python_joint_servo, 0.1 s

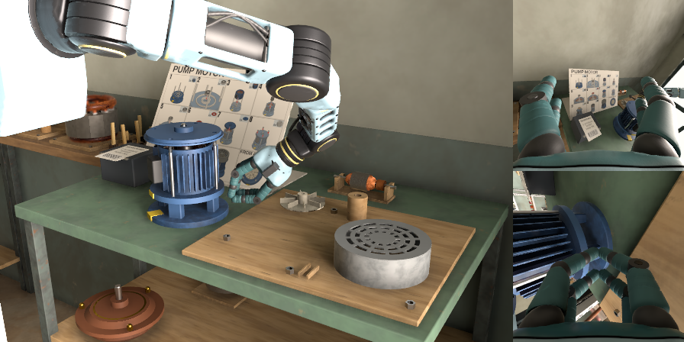R joints 71 42 -107 65 -34 65 -113, 465 -155 55, -26 72 -64, 21 -60 -77, 0, tips 19 -6 131, 19 7 131, -19 7 131, -19 -5 131. L joints -1 22 55 127 -81 85 -108, 412 366 404, 80 -60 -7, -55 -77 31, 112, tips 19 66 131, 19 -66 131, -19 -66 131, -19 66 131. Torso joints 772. Base. Camera -441 -784 472, 80 51 -32, 54 -84 -1
right.servo_j([1.240, 0.737, -1.862, 1.141, -0.597, 1.142, -1.972])
right.gripper.move(0.000)
right.move_thumb(0.019, -0.006, 0.131)
right.move_index(0.019, 0.007, 0.131)
right.move_middle(-0.019, 0.007, 0.131)
right.move_ring(-0.019, -0.005, 0.131)
left.servo_j([-0.022, 0.382, 0.965, 2.220, -1.419, 1.481, -1.885])
left.gripper.move(0.112)
left.move_thumb(0.019, 0.066, 0.131)
left.move_index(0.019, -0.066, 0.131)
left.move_middle(-0.019, -0.066, 0.131)
left.move_ring(-0.019, 0.066, 0.131)
torso.move(0.772)
base.move(0.000, 0.000, 0.000)

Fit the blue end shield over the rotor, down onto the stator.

right.servo_j([1.243, 0.736, -1.870, 1.191, -0.605, 1.094, -1.946])
right.move_thumb(0.019, -0.004, 0.130)
right.move_index(0.019, 0.003, 0.129)
right.move_middle(-0.019, 0.003, 0.129)
right.move_ring(-0.019, -0.001, 0.129)
left.servo_j([-0.022, 0.380, 0.965, 2.219, -1.418, 1.481, -1.887])
